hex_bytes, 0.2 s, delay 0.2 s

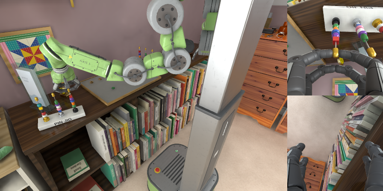R 469 463 1226, 0 100 0, -93 0 37, 126, tips 18 -74 147, 18 74 147, -18 74 147, -18 -74 147. L -392 392 675, -23 88 41, -87 0 -49, 8, tips 18 12 130, 18 -12 130, -18 -5 131, -18 6 131. Base. Camera 549, -2 55 83, 100 3 0

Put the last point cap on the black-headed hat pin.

800800800800800800000800800800800800800800800800800800800800800800800800800E778008188038007ED8028007EA806800816805800800800
